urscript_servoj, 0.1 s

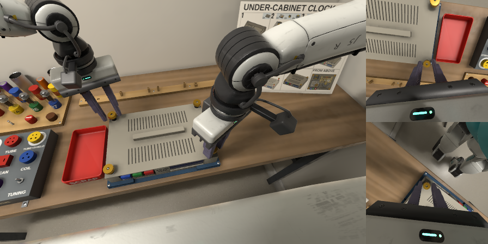R joints 108 38 -105 133 -82 78 61, 305 -122 86, 0 0 -100, -53 85 0, 31. L joints 119 29 -126 99 -67 67 73, 468 152 89, 0 0 -100, -29 96 0, 32. Torso joints 327. Base. Head -10 55. Camera 141 -13 465, 56 -10 -82, -17 -99 0
servoj([1.8789, 0.6594, -1.8243, 2.3159, -1.4333, 1.3659, 1.0587]) # right
rq_move(193) # right
servoj([2.0717, 0.5068, -2.1950, 1.7213, -1.1607, 1.1779, 1.2826]) # left
rq_move(191) # left
set_torso([0.327])
set_base([0.000, 0.000, 0.0000])
set_head([-0.1729, 0.9611])

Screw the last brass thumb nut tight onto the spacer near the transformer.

servoj([1.8684, 0.6644, -1.8096, 2.3171, -1.4353, 1.3770, 0.6139]) # right
servoj([2.0921, 0.4949, -2.2208, 1.7212, -1.1382, 1.1609, 1.5435]) # left
rq_move(255) # left
set_torso([0.326])
